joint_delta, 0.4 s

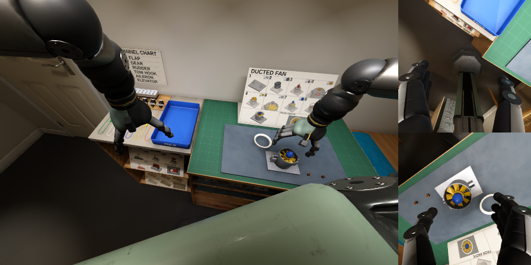R joints 22 113 -32 131 -69 11 84, 309 -473 989, 1 0 -100, 78 62 1, 107, tips 0 -64 145, 23 62 147, 0 61 147, -23 62 147. L joints 132 24 -105 122 -71 33 -82, 404 68 1121, 0 0 -100, 0 -100 0, 126, tips 0 76 145, 23 -74 147, 0 -74 147, -23 -74 147. Torso joints 750. Base. Camera 124 -22 1470, 59 -17 -79, -28 -96 0

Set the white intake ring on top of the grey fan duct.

R378400670442408470480494t500505501i500493500m500495500r500494500 L500500500501500500501500 B500500500
